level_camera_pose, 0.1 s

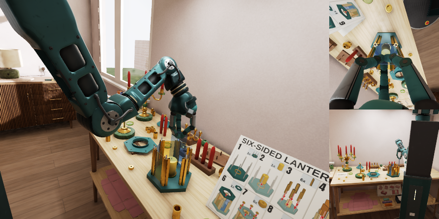R 83 287 567, 5 100 3, -93 3 38, 0, tips 0 -6 151, 6 3 152, -9 5 152. Base. Camera 544, 3 33 95, 100 -9 0
R521572392505600503407503538000t500500500i500500500m500500500 B500500500

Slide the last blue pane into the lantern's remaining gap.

R521579392504600503407503538019t500519488i476485480m526485481
